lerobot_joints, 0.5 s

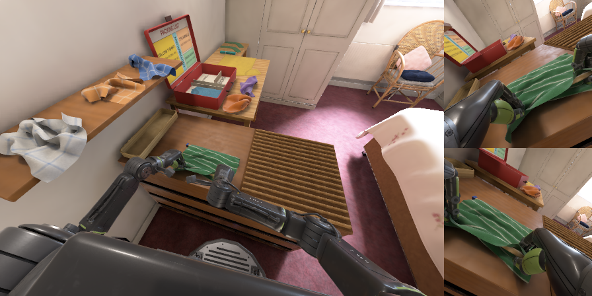R joints 34 5 -78 98 -11 -86 88, 414 103 710, 18 18 -97, 98 -10 17, 0, tips 15 43 123, 21 56 125, 4 57 124, -12 55 121, -28 56 109. L joints -10 35 1 116 39 -52 10, 432 275 729, 18 -21 -96, -97 11 -20, 0, tips 14 -41 125, 22 -51 126, 4 -50 125, -13 -47 122, -27 -49 109. Torso joints 349. Base. Head 12 50. Camera 96 18 1314, 63 13 -77, 21 -98 0
{"right_j1.pos": 34.1, "right_j2.pos": 4.5, "right_j3.pos": -77.9, "right_j4.pos": 97.8, "right_j5.pos": -11.3, "right_j6.pos": -85.7, "right_j7.pos": 88.3, "right_grip.pos": 0, "right_thumb_x.pos": 14.9, "right_thumb_y.pos": 43.4, "right_thumb_z.pos": 122.5, "right_index_x.pos": 20.7, "right_index_y.pos": 56.2, "right_index_z.pos": 125.4, "right_middle_x.pos": 4.0, "right_middle_y.pos": 56.5, "right_middle_z.pos": 124.3, "right_ring_x.pos": -12.1, "right_ring_y.pos": 55.2, "right_ring_z.pos": 121.0, "right_little_x.pos": -27.6, "right_little_y.pos": 56.1, "right_little_z.pos": 109.1, "left_j1.pos": -10.2, "left_j2.pos": 35.1, "left_j3.pos": 0.9, "left_j4.pos": 116.3, "left_j5.pos": 39.0, "left_j6.pos": -52.2, "left_j7.pos": 9.9, "left_grip.pos": 0, "left_thumb_x.pos": 14.1, "left_thumb_y.pos": -41.3, "left_thumb_z.pos": 124.9, "left_index_x.pos": 21.6, "left_index_y.pos": -50.9, "left_index_z.pos": 125.8, "left_middle_x.pos": 4.2, "left_middle_y.pos": -49.9, "left_middle_z.pos": 125.3, "left_ring_x.pos": -12.8, "left_ring_y.pos": -46.9, "left_ring_z.pos": 121.8, "left_little_x.pos": -27.1, "left_little_y.pos": -48.7, "left_little_z.pos": 109.5, "t1.pos": 349.3, "forward.pos": 0.0, "left.pos": 0.0, "turn_left.pos": 0.0, "pan.pos": 11.9, "tilt.pos": 50.0}

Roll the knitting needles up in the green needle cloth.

{"right_j1.pos": 34.9, "right_j2.pos": 4.0, "right_j3.pos": -74.8, "right_j4.pos": 96.8, "right_j5.pos": -5.3, "right_j6.pos": -86.0, "right_j7.pos": 85.5, "right_grip.pos": 20, "right_thumb_x.pos": 15.2, "right_thumb_y.pos": 30.4, "right_thumb_z.pos": 124.4, "right_index_x.pos": 20.8, "right_index_y.pos": 63.3, "right_index_z.pos": 125.2, "right_middle_x.pos": 4.0, "right_middle_y.pos": 63.4, "right_middle_z.pos": 125.4, "right_ring_x.pos": -12.1, "right_ring_y.pos": 64.5, "right_ring_z.pos": 121.7, "right_little_x.pos": -27.5, "right_little_y.pos": 66.8, "right_little_z.pos": 109.1, "left_j1.pos": -8.0, "left_j2.pos": 35.7, "left_j3.pos": 0.2, "left_j4.pos": 116.2, "left_j5.pos": 39.1, "left_j6.pos": -55.5, "left_j7.pos": 11.1, "left_grip.pos": 0, "left_thumb_x.pos": 16.1, "left_thumb_y.pos": -58.3, "left_thumb_z.pos": 118.9, "left_index_x.pos": 20.1, "left_index_y.pos": -40.1, "left_index_z.pos": 121.8, "left_middle_x.pos": 4.5, "left_middle_y.pos": -45.6, "left_middle_z.pos": 123.0, "left_ring_x.pos": -12.8, "left_ring_y.pos": -47.7, "left_ring_z.pos": 121.8, "left_little_x.pos": -27.1, "left_little_y.pos": -48.6, "left_little_z.pos": 109.4, "t1.pos": 349.3, "forward.pos": -0.1, "left.pos": 0.0, "turn_left.pos": 0.0, "pan.pos": 11.8, "tilt.pos": 50.0}
